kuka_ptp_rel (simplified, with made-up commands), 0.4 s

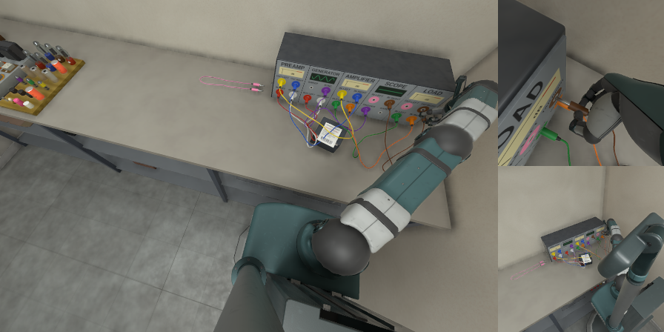R joints 35 74 31 58 67, 702 -400 951, 32 45 -83, -3 -87 -49, 2, tips 19 34 106, 19 57 108, 6 45 63. Torso joints 688. Base. Camera -2 189 1617, 40 11 -91, 26 -96 0

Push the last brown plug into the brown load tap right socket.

PTP_REL {A1 -0.60, A2 -4.44, A3 9.23, A4 -10.37, A5 -1.87}
GRIP(0.0)
SET_thumb({thumb_x -0.4, thumb_y 5.7, thumb_z -4.4})
SET_index({index_x 0.9, index_y -4.8, index_z -4.7})
